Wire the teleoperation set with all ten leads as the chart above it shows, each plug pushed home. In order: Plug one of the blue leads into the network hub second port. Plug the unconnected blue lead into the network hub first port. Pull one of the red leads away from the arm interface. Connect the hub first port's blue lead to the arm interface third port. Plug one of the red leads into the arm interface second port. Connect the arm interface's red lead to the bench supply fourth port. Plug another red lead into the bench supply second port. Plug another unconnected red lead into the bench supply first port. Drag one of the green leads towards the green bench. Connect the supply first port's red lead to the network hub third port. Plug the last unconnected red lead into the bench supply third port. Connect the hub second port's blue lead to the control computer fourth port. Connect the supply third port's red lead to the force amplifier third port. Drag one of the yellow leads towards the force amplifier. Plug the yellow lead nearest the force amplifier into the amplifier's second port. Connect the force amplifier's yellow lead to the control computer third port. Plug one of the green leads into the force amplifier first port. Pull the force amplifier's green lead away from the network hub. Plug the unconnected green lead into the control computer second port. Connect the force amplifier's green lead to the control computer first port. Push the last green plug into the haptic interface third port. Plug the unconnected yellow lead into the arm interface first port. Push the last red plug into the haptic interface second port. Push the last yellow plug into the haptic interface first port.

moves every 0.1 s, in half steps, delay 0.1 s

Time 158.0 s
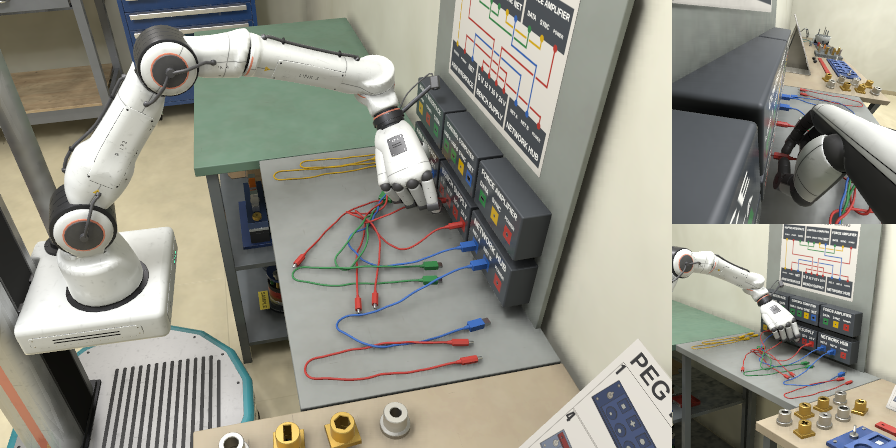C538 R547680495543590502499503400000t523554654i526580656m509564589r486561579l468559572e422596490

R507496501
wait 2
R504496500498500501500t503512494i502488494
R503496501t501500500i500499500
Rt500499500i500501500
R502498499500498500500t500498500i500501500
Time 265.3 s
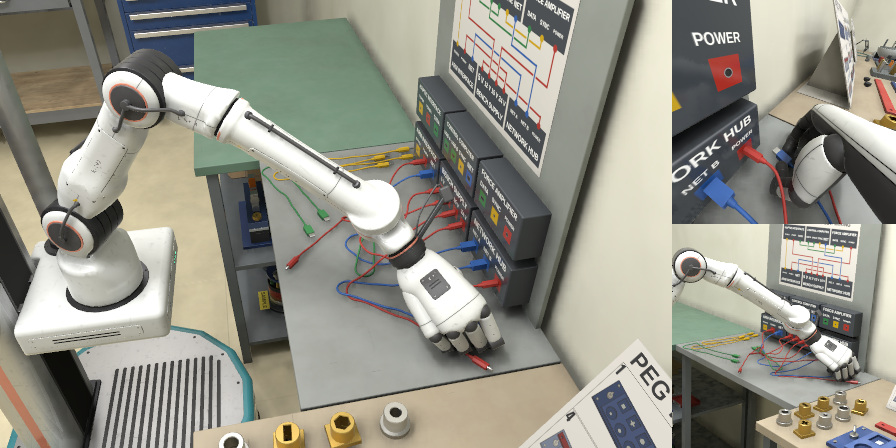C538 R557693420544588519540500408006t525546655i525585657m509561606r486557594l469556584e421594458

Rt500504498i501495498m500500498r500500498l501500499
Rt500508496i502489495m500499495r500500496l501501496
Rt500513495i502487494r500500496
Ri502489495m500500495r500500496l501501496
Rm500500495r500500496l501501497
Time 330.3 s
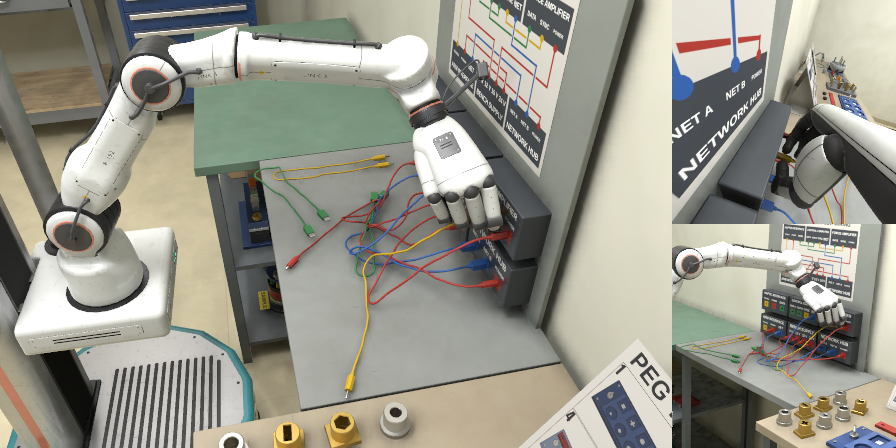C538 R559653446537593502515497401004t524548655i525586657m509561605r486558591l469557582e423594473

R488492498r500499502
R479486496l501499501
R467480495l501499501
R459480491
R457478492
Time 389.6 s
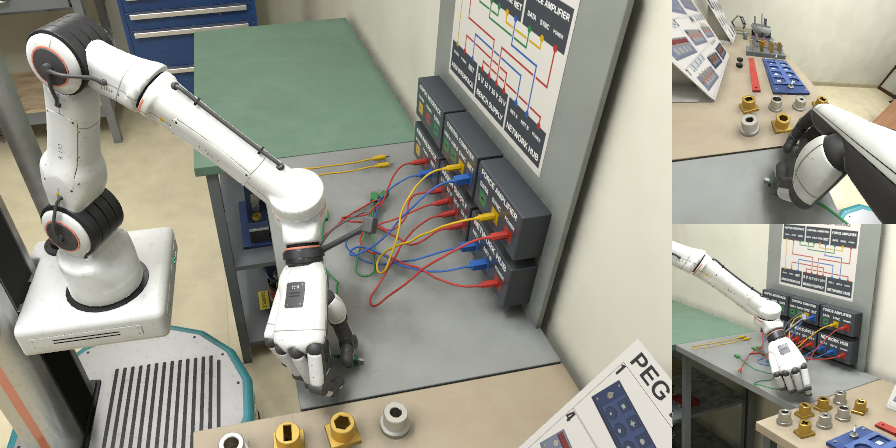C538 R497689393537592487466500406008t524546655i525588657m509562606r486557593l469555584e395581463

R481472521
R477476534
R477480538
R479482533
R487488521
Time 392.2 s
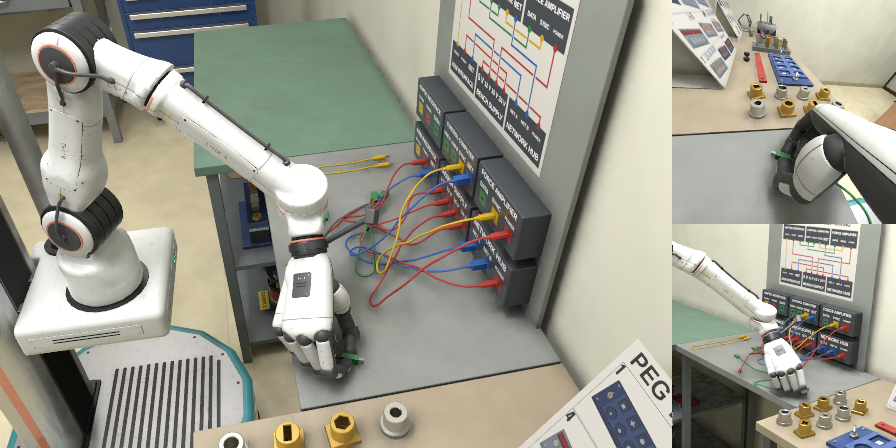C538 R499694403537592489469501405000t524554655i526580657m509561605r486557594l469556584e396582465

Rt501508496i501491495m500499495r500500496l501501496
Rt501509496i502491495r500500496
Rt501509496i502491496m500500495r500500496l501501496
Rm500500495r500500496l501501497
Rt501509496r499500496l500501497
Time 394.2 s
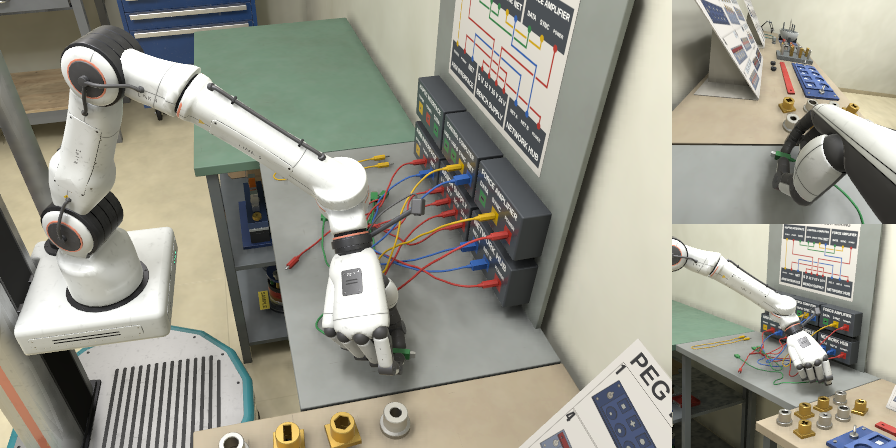C538 R522687400538592494481501402000t525554654i526579657m509564589r486561579l469559572e407586461

R576506509499484498500t501509496i501492495
R575510511498482496500i501491495
R572510510498484496500i502491495
R556510509499488498500
R538510508501492497500
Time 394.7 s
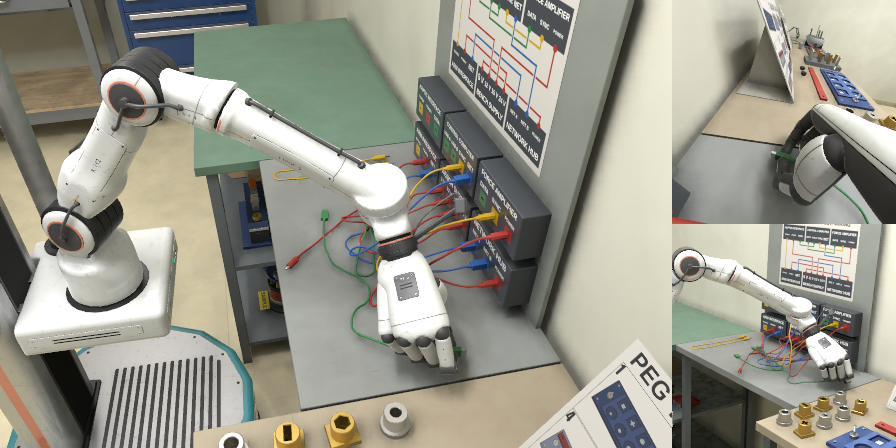C538 R543690403538592499496501400000t525554654i526579656m509564589r486561579l469559572e420594459

R523514503
R512516502
R503512503t501508496i501492496
R501502502499498498500t501504498i500495498
Rt501503499i500496499
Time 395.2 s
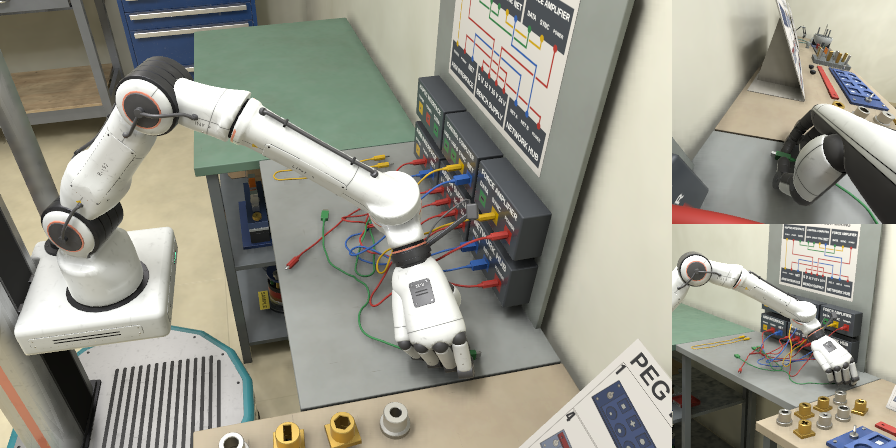C538 R548694404539592500498501400000t524554654i526579656m509564589r486561579l469559572e425597458

Rt501504498i501496498
hold
Rt500501499i500499499
Rt500499500i500501500
hold
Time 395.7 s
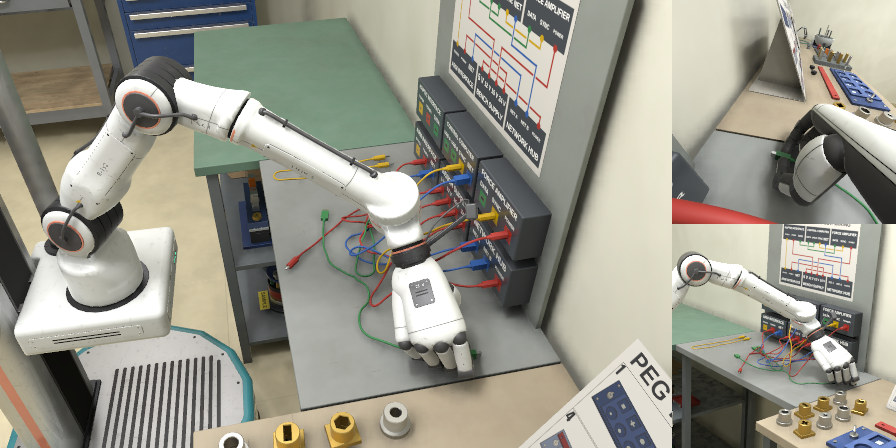C538 R548694404539592500499501400000t525553654i526580656m509564589r486561579l469559572e425597458

Rt500498500i500502500
Rt500497500i500503500
Rt500493500i499507500m500499503r500499502l500499502
Rt499491502i498509501m500499508r500500505
Rt499491502i498509501m500497510r500498505l501497507
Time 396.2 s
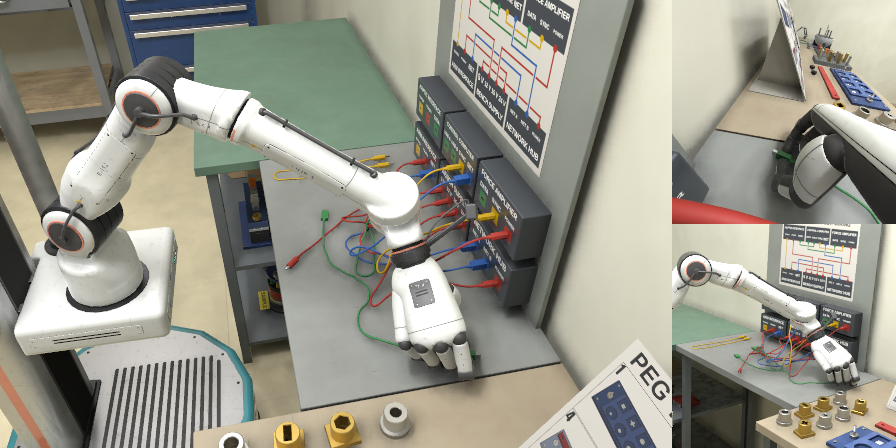C538 R548694404539592500499501400004t525548653i526585656m509563590r486561581l468558573e425597458

Rt499493502i498507501m500498510r500497509l501499504
Rt500494501i499504501m499500508l502497505
Rm499501506r500501505l501498504
Rt500500501i500500501r500500505l501499506
Rt500505500i500499500r500499503
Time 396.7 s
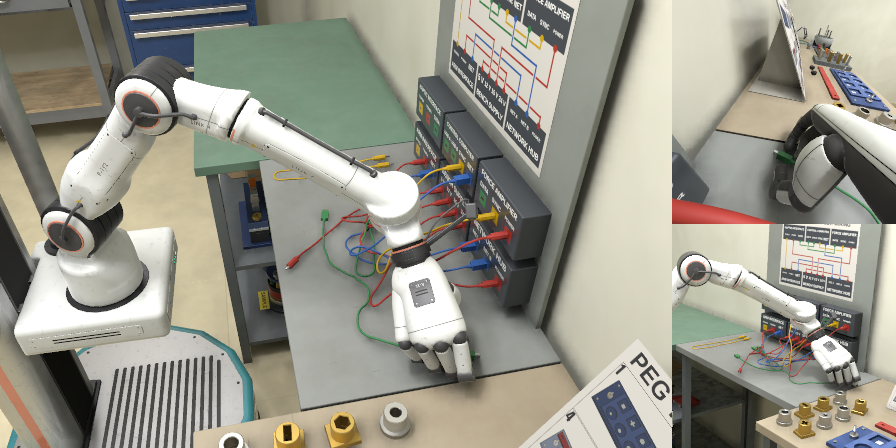C538 R548694404539592500499501400014t525541654i524591656m509561604r486559591l470554581e425597458

Rt500509498i501495498m500500498r500499499l500501500
Rt500512496i501491496m501500495r500500496l501501496
Rt500510496i501491496r500500496
Ri501494498m500500495r500500496l501501496
Rt500492503i499505503m500500503r500500503l500500503
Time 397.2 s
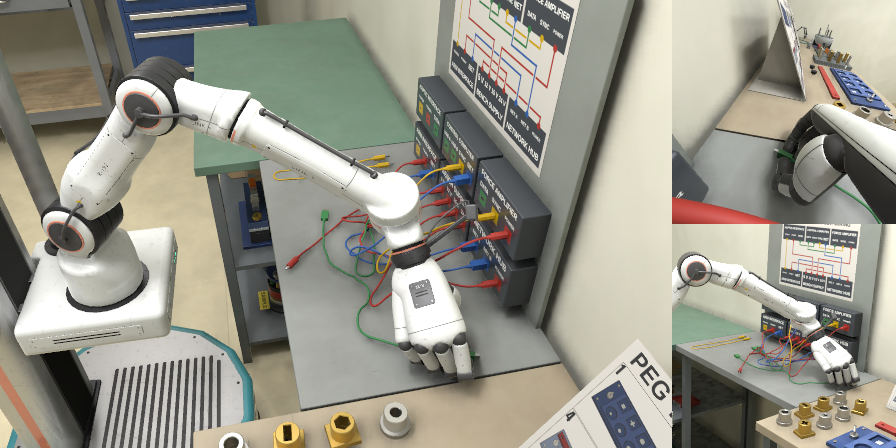C538 R548694404539592501499501400000t525554651i526583653m509561600r486557589l470556580e425598458

Rt500489504i499507504m499502505r500500503l500499503
Ri499506504
Rt499495502m500500503r500500502l500500502
Rt499497502
R498500501i499501501
Rm500500501
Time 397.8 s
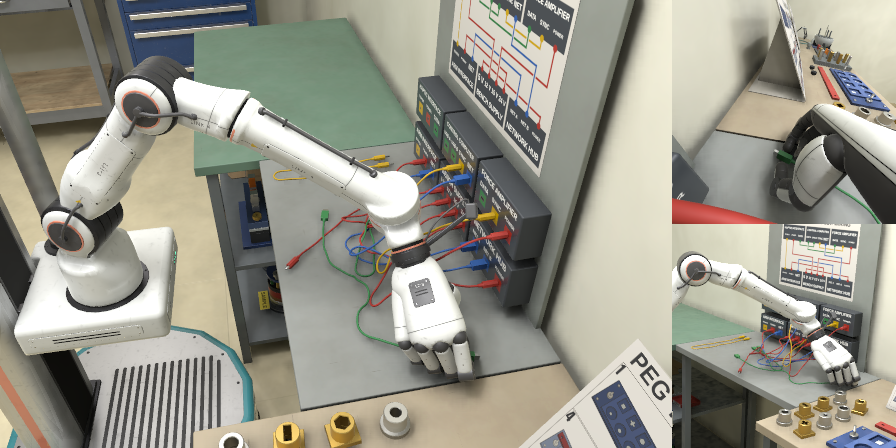C538 R548694404539592500499501400010t525544655i525589657m509562605r486557593l470555584e425597458

R498500501
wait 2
R498500501t499499500
R496496500t499500500
R492482501
R487470501t500501500
R482464499i500499499
R476470500
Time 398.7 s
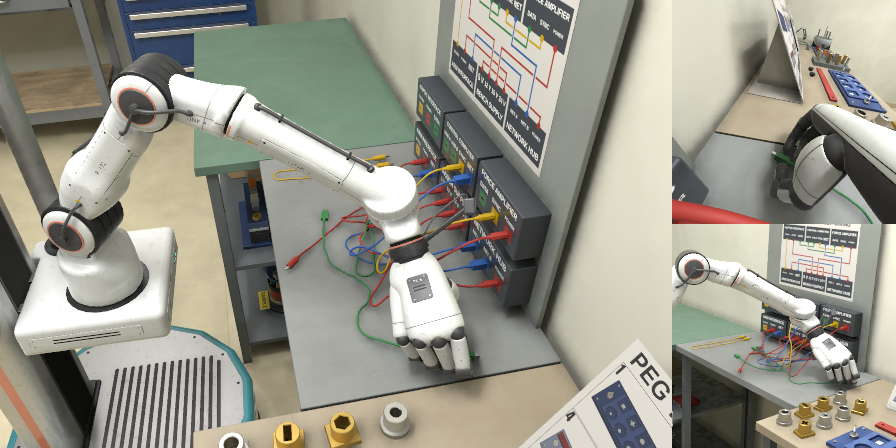C538 R547690404539592500499501400011t524543655i525590657m509562606r486557593l470555584e423596459

R470470502
R470476502
R482486499
hold
R498500501
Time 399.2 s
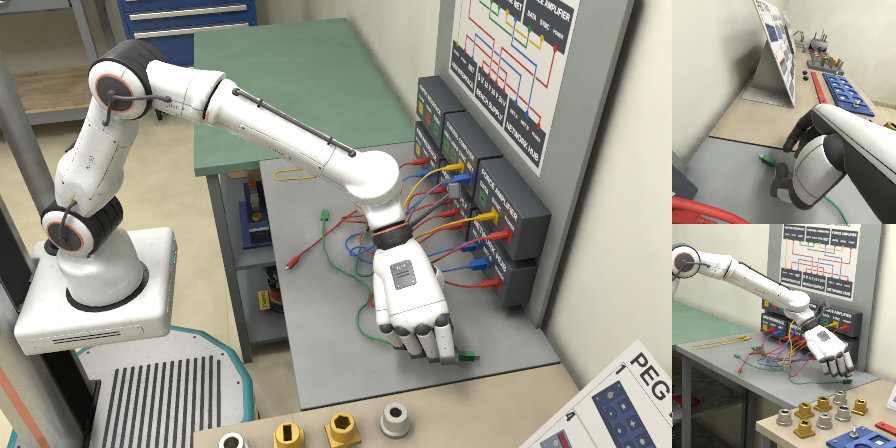C538 R541684404540592500499501400010t524544655i525589657m509562606r486557593l470555584e416591460

hold
hold
R518504516500498500500
R537514530497496499500
R534522529497496499500
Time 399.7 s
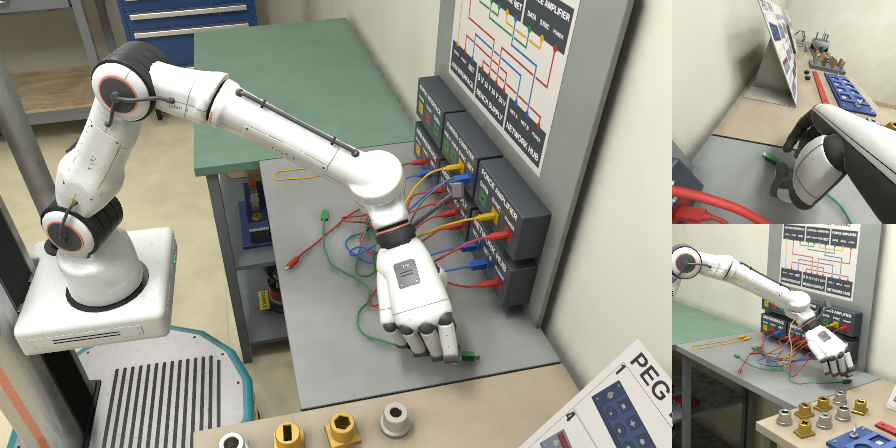C538 R543685406539592501500501400010t524544655i525589657m509562606r486557593l470555584e418592460

R521522519
R508514508
R501510502
R498506501
hold
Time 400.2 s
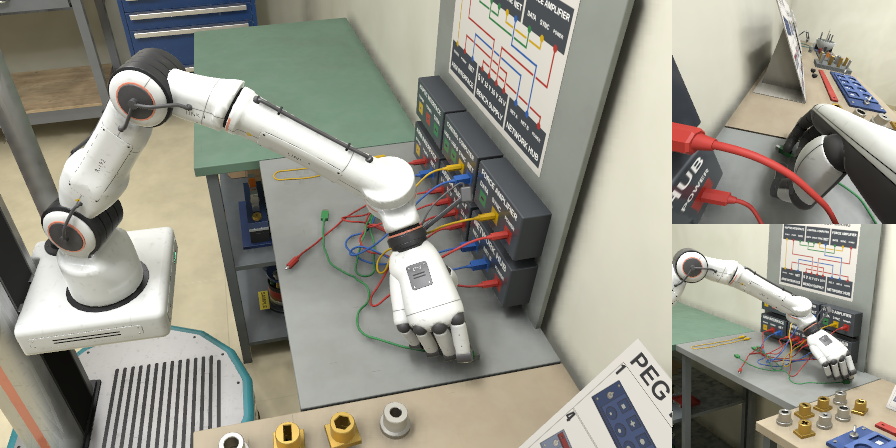C538 R548690410540592500501500400009t524544655i525589656m509562606r486557593l470555584e423595461

R498502501
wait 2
R497502503
R497502508i500501501
R498502512
R497502514
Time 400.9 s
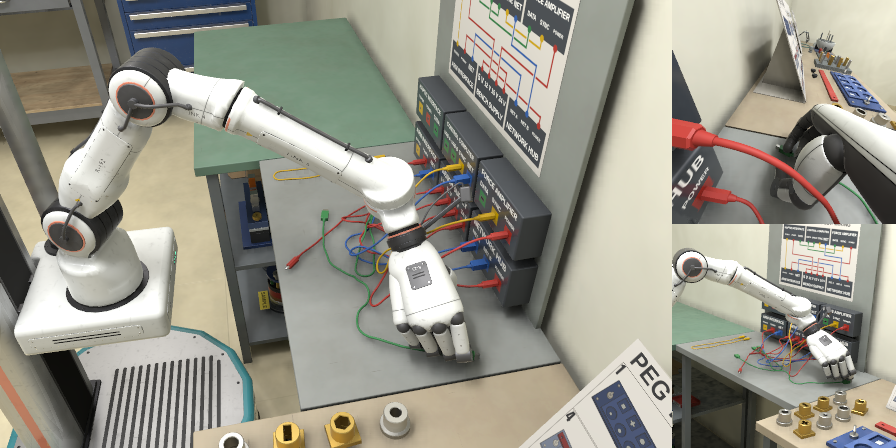C538 R548690410540592500501500400009t524544655i525589656m509562606r486557593l470555584e422595461

R497502514i499500501
R498504512
R497508508
R498510505
R497512503
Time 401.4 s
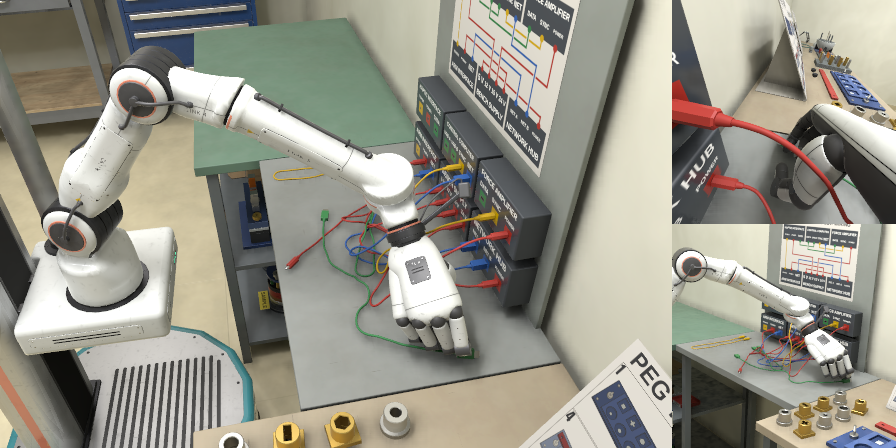C538 R548690413540592500502499400009t524544655i525588656m509562606r486557593l470555584e422595462

Ri499501502
hold
hold
Ri499504502
hold
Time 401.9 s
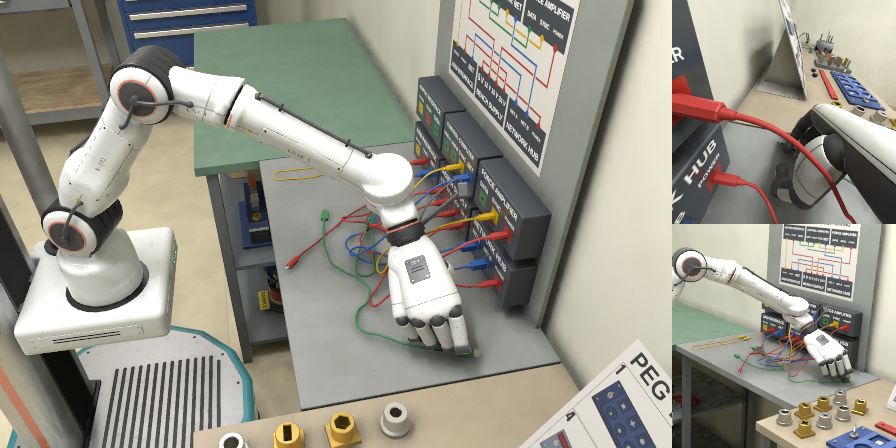C538 R548690414540592500502499400008t524544655i525586656m509562606r486557593l470555584e423595462

R497508497
R497500497i499505503
R495490493503498501500
R487482486503496501500i499504502
R478474479502494499500
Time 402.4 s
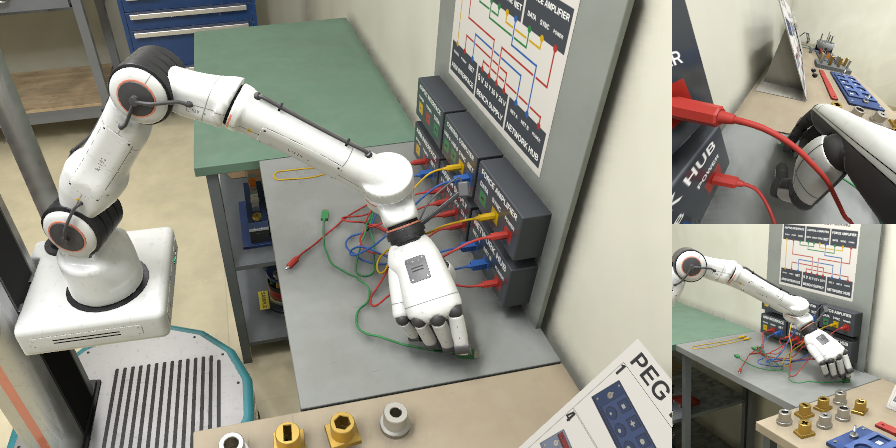C538 R548690414540592500502499400010t524544655i525589658m509562606r486557593l470555584e422594462

R471470473502492499500i500498498
R468470470500490500500
R479482481
R491492495
hold
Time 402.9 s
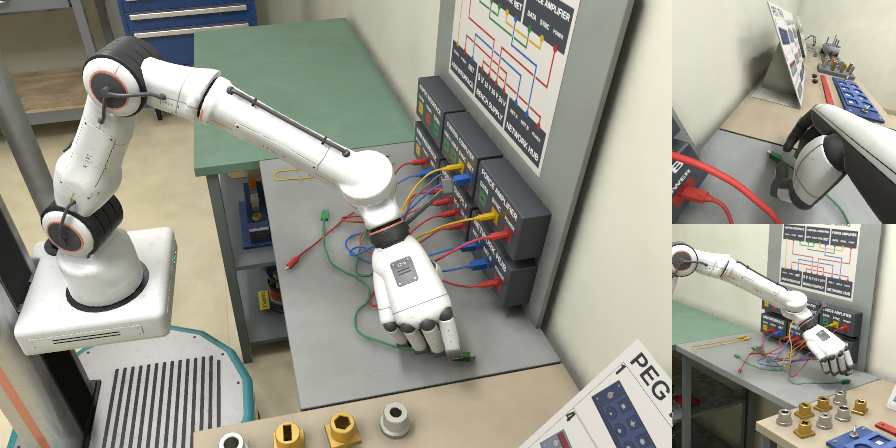C538 R541683407540592503509500400010t524544655i525590657m509562606r486557593l470555584e414590460

hold
R514512496500514500500
R527528491500524500500
R525538493500520500500
R512534497500510500500
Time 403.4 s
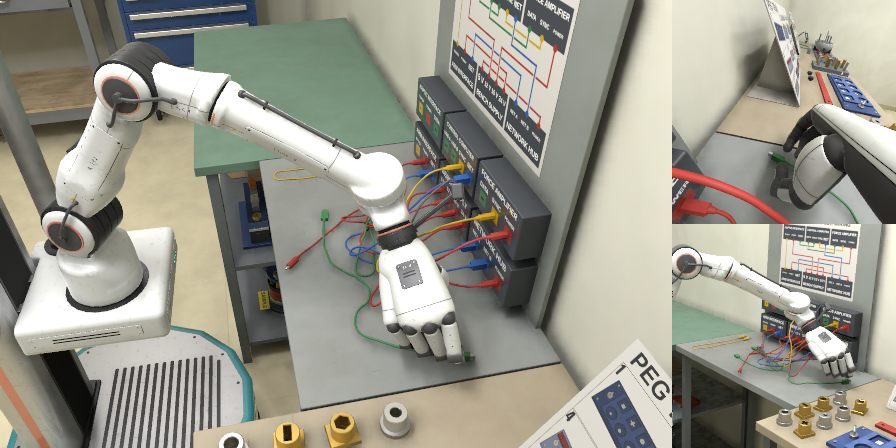C538 R544687406539592500500500400010t524544655i525590657m509562606r486557593l470555584e420593460

R502524499
R500516500
R500508504
R499502509
R498494510
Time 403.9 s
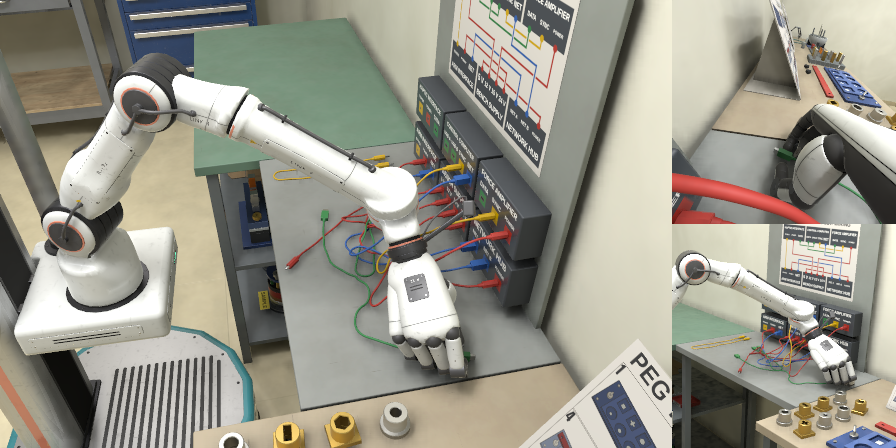C538 R546693406539592498495500400010t524544655i525590657m509562606r486557593l470555584e424597459

R498492510
R499492509
R499494509
R498492510
R498492510
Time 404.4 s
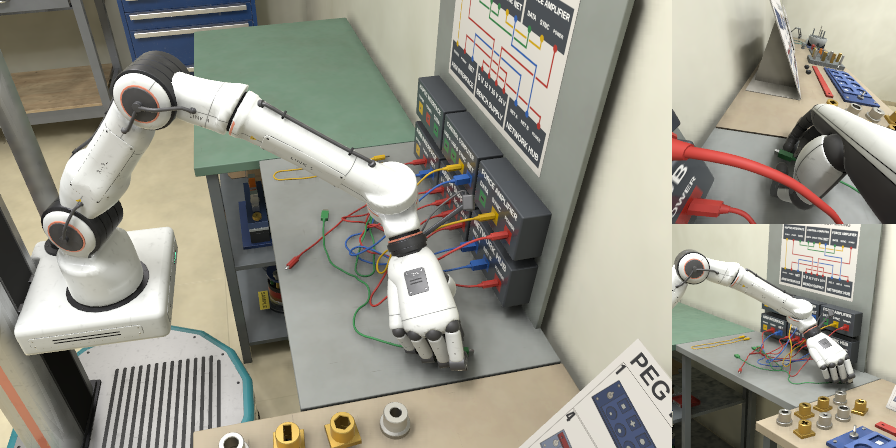C538 R546692408539592498495500400010t524544655i525590657m509562606r486557593l470555584e424596461

R499492509
R499494509
R499494509
R499496509
R499498507
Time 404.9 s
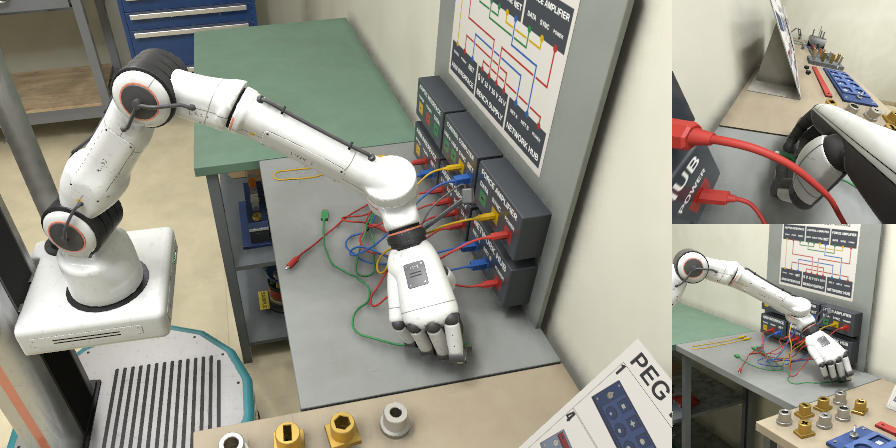C538 R546691411539592498495500400010t524544655i525590657m509562606r486557593l470555584e423595462

R499500507
Ri500499500
hold
hold
R496496500
R494482501
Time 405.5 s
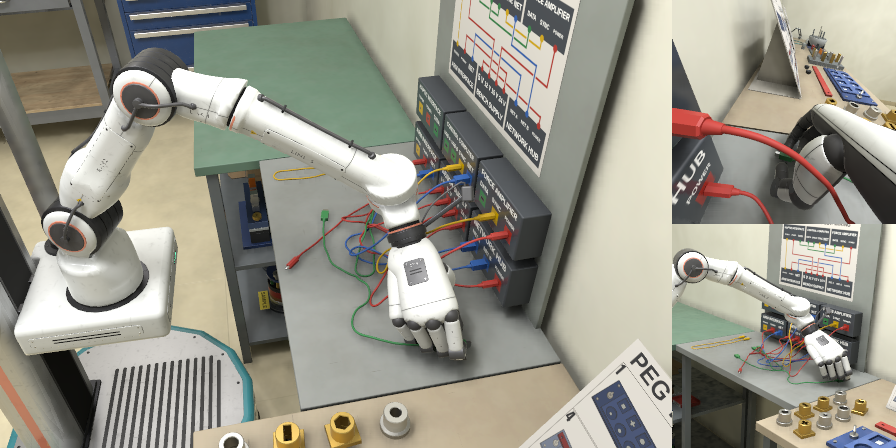C538 R546691412539592498495500400010t524544655i525589657m509562606r486557593l470555584e423595462

R488470497
R467472490497504499500
R445482482494508501500
R430486480492510501500
R428488479492510501500
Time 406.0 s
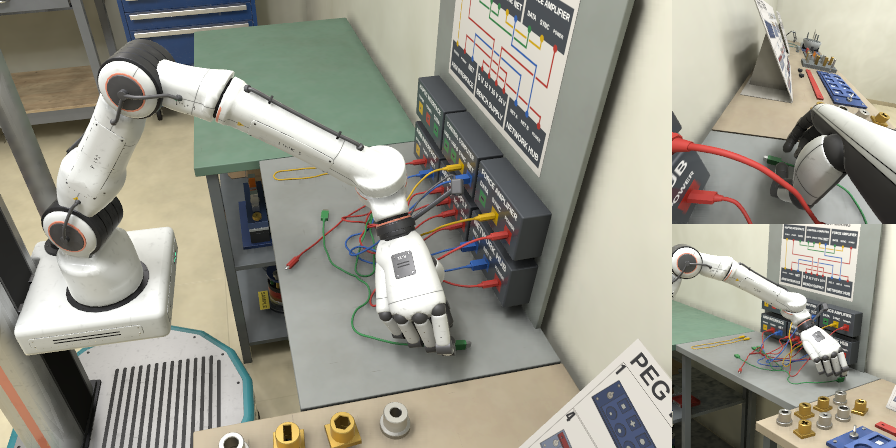C538 R539686410539592495492498400010t524544655i525589657m509562606r486557593l470555584e417591463

R430488480494510501500
R437488481494508501500
R463494490
R488498497499502503500
R500500500499502503500
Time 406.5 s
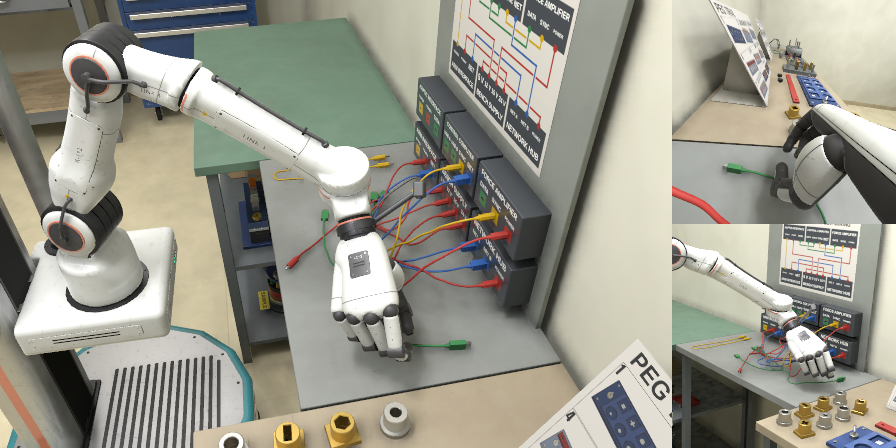C538 R523683404539591487486492401010t524544655i525589657m509562606r486557593l470555584e407585464

hold
hold
R519514494500490500500
R537530490500482500500
R531538491500486500500
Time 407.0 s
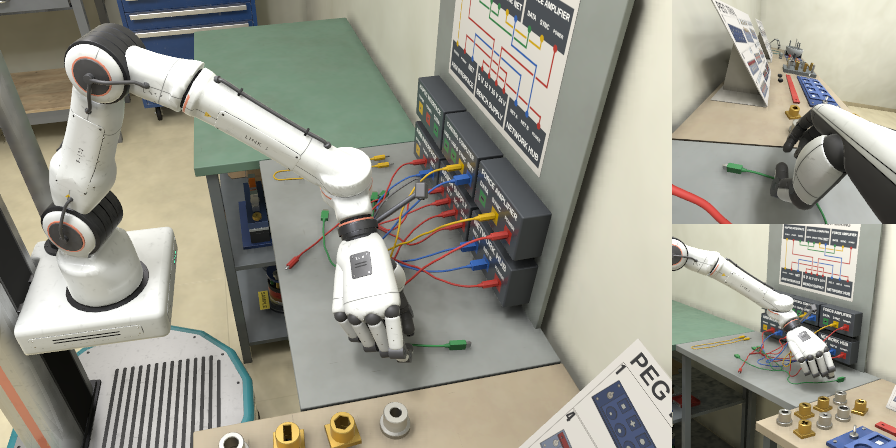C538 R525684404538592487488492401010t524544655i525589657m509562606r486557593l470555584e408586463

R514530496499492498500
R504520498
R498514501
R498508501500500500500
R498506501
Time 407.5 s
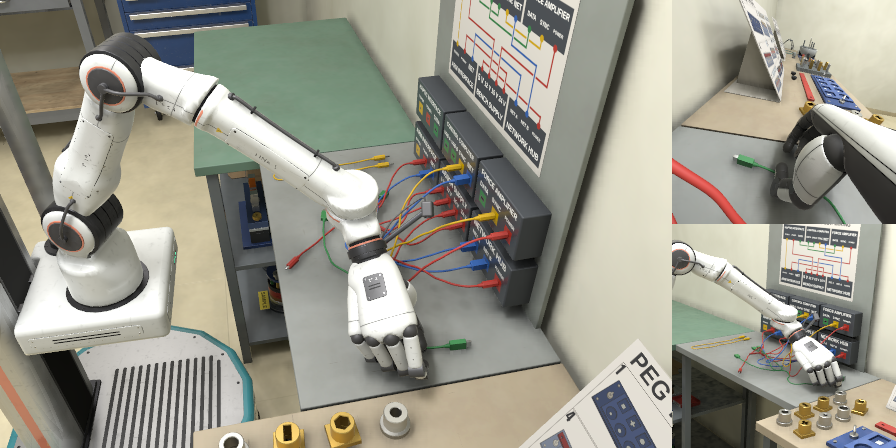C538 R530692403539592490495492400010t524544655i525589657m509562606r486557593l470555584e413589461

R497506497
R497504493
R498504490
R498504490
R498504490t500501500
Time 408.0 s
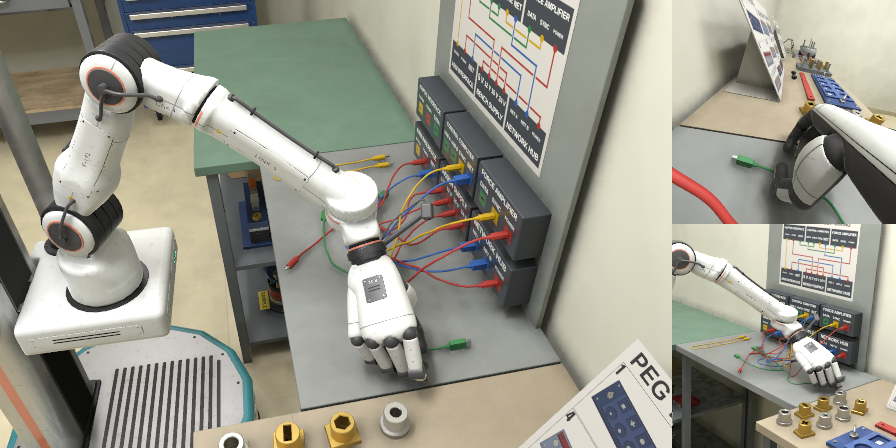C538 R530693402539592491495492400010t525544654i525589657m509562606r486557593l470555584e413589461

R497506488
hold
Rt499501501
hold
Rt498501501
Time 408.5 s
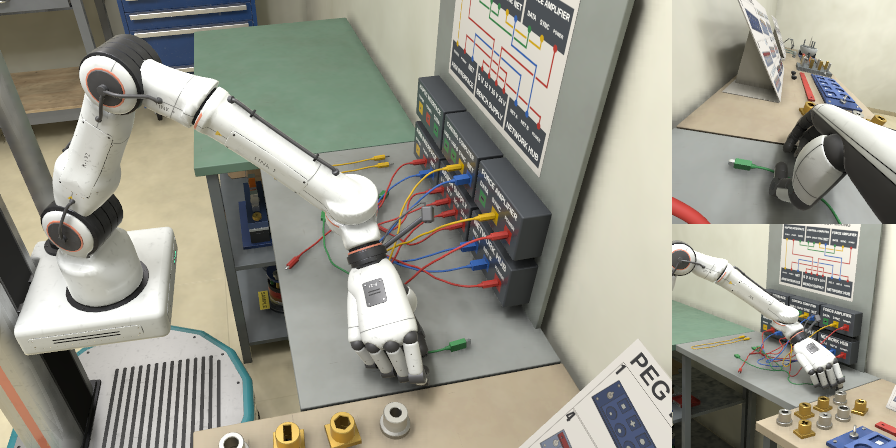C538 R530693400539592491495492400010t525544654i525589657m509562606r486557593l470555584e413589460

R497500499t498502500i500498499
R495478498t499502499i501497498m500500499
R492454501t499501500i500498500m499500500
R472442512502492499500t500502499i500497499m500500499r500500499
R449448524504484500500t501505498i501495498m500500496r500500496l501501497
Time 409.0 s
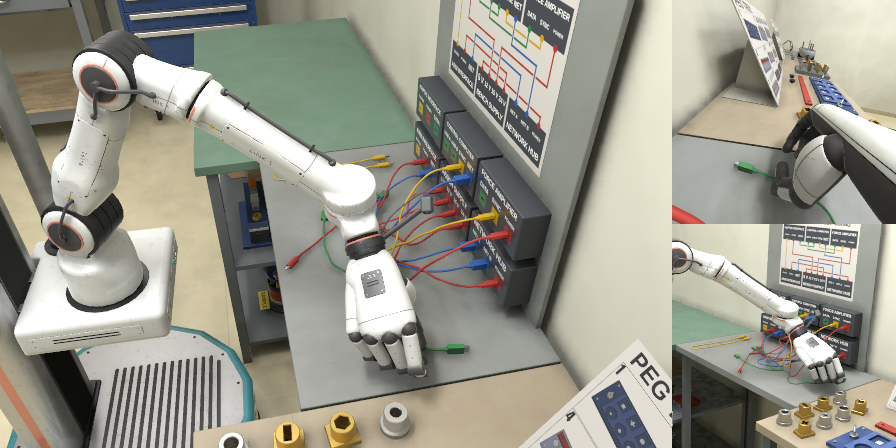C538 R529686401539592491496492400007t524546654i525587656m509561605r486557593l470555584e411588461

R432450529507480501500t500500501i500500501m500500501r500500501l500500501
R424448537509478501500t500498501i500502501l500500501
R421450545509478501500
R426456551507478501500m500501501
R444472552505476502500
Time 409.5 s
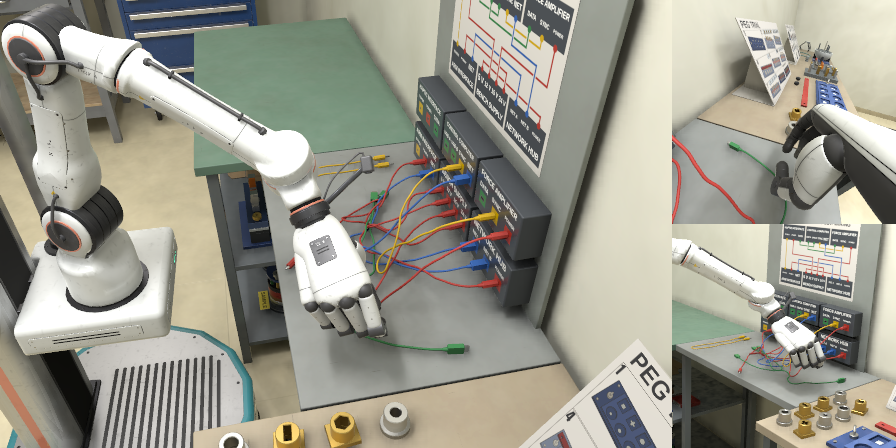C538 R510673411540592504515498401007t524546654i525588657m509561606r486557594l470556585e385579467

R461486552505470502500
R473496553503468503500
R475498559501466502500
R478500564501466502500
R476500567503466501500
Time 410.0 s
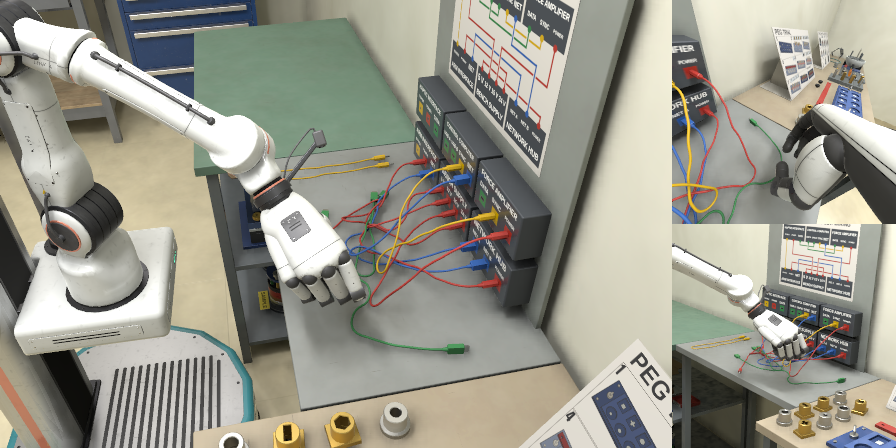C538 R500670427536592516542499409007t524546654i525588657m509562606r486557594l470556585e367578472

R477502569503466501500
R477502569503466501500
R478502570503466501500
R478502570503466501500
R480502565502466499500
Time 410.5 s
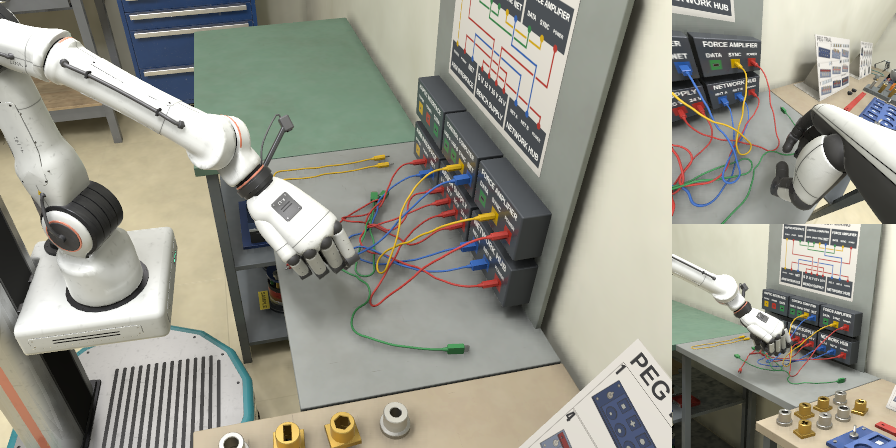C538 R493671444530592525566499425007t524546654i525588657m509562606r486557594l470556585e355579476

R482502564502466499500
R484506570503468501500
R488512579503470501500
R492520588503470501500
R496524593503470501500
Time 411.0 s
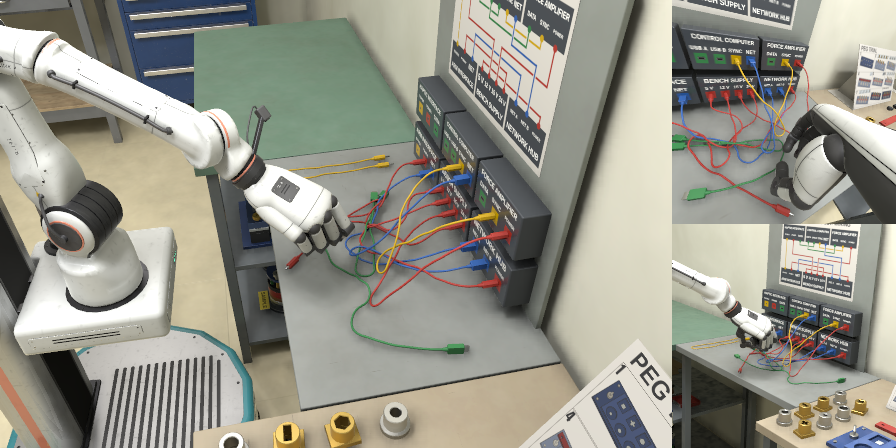C538 R488673463521592532585499447007t524546654i525588657m509562606r486557594l470556585e349580476

R499528594504472500500
R501528593504472500500
R500524585503472501500
R498522577503476501500
R499512548504486498500
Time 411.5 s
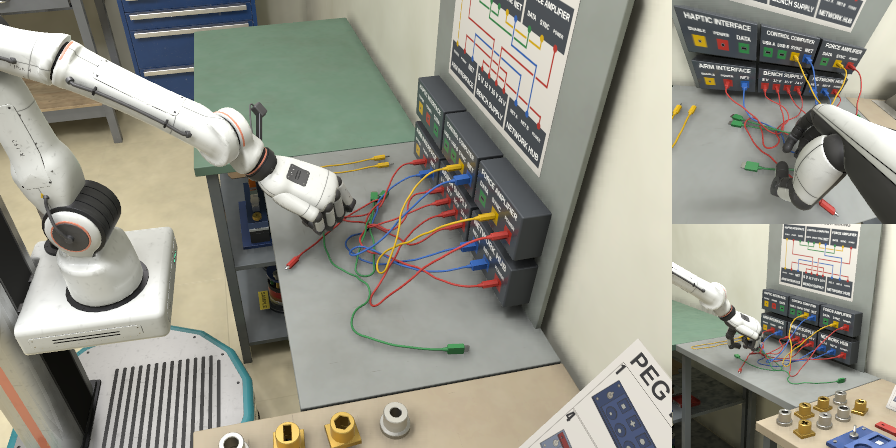C538 R486681490510593536597500474007t524546654i525588657m509562606r486557594l470556585e353579472

R501502517504494498500
hold
hold
R502512519
R502524536504500498500
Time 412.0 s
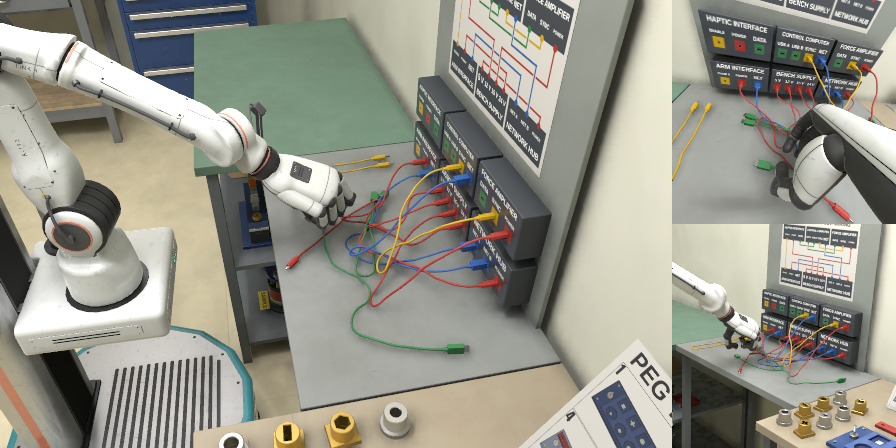C538 R487682494509592538598499478007t524546654i525588657m509562606r486557594l470556585e355579471

R502530536
R500530526503502501500
R500530515
R500530504
R498524501
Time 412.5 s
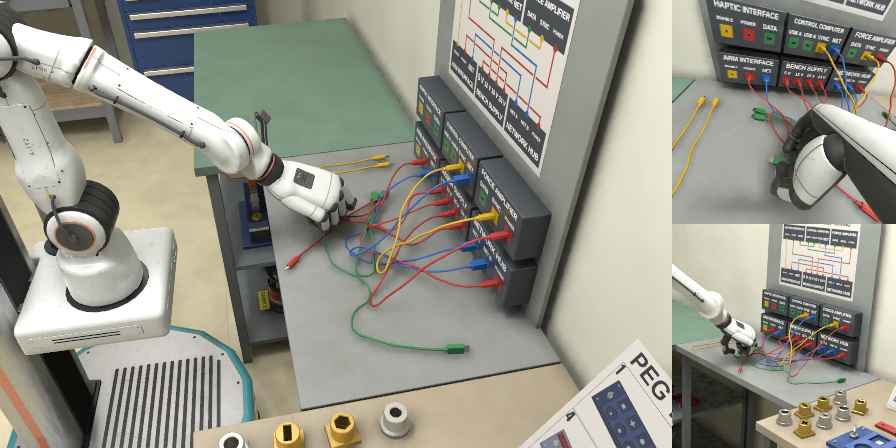C538 R487690502509591540597501478007t524546654i525588657m509562606r486557594l470556585e361578470

R498518501
R498510501
hold
R499502498
hold
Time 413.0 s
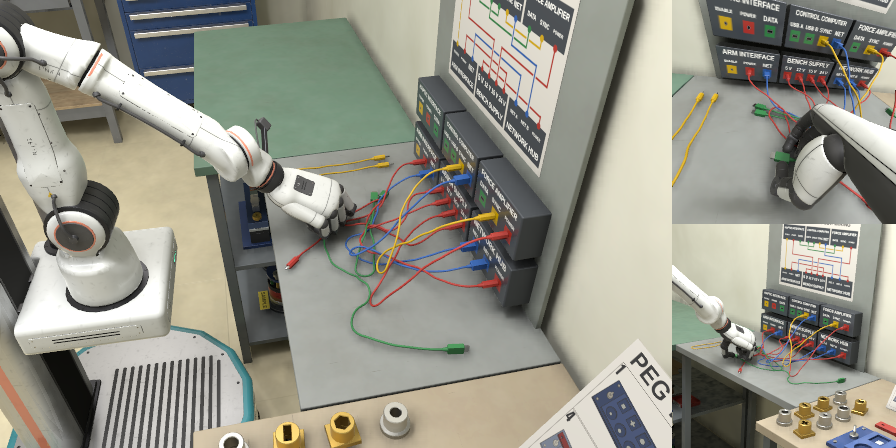C538 R487694502509591540597500477007t525546654i525588656m509562606r486557594l470556585e364578471

Ri499500501
Rt499503501i499498501
Rt499505501i500496501
R499504498i501495500
Rt500503500i501495500
Rt500500499i500498499r500500499
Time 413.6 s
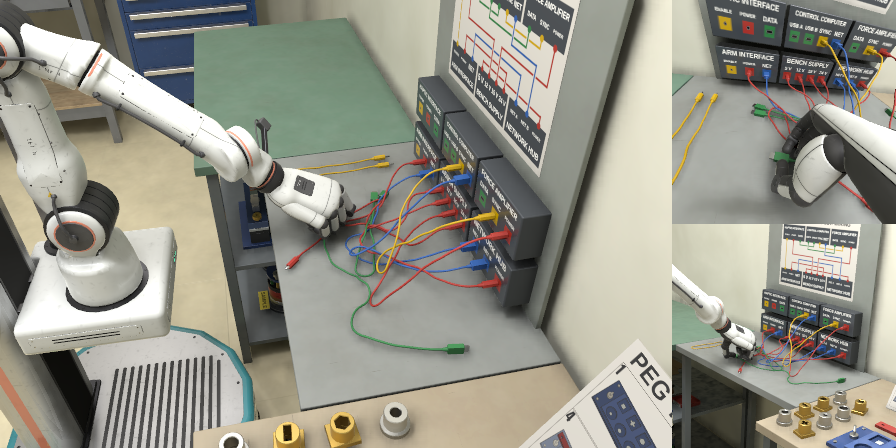C538 R487693501509591540597500477002t525550655i525584657m509562606r486557594l470556585e364578471

Rt500506497i501493497m500500496r499500496l501500497
Rt501511495i502489494m500499495
Rt500513495i502488494r500500496l501501496
Rm500500495r500500496l501501496
Ri502488494m500500495r500500496
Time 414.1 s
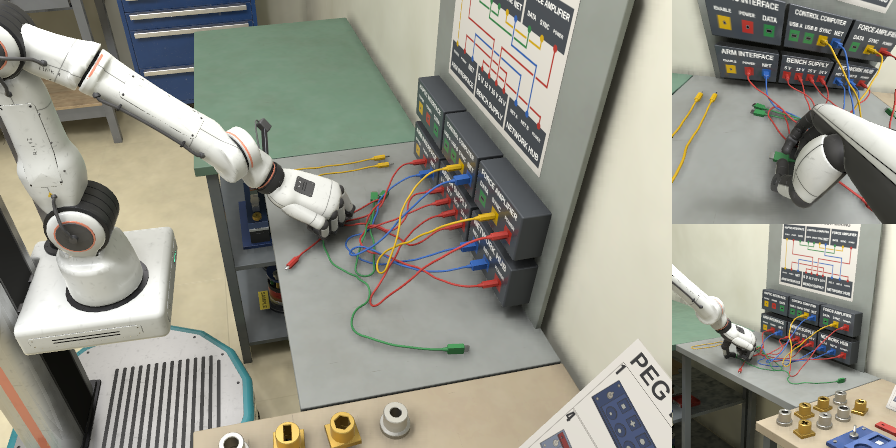C538 R487694501509591540597500477000t526550654i526582656m509561601r486557590l470556581e364578471

Rr500501496l501501497
Rm500500496r500501496l500501497
Rm500500496r500501496l500501497
hold
R498496501t501518492i503482491m500501497r499501497l500501497
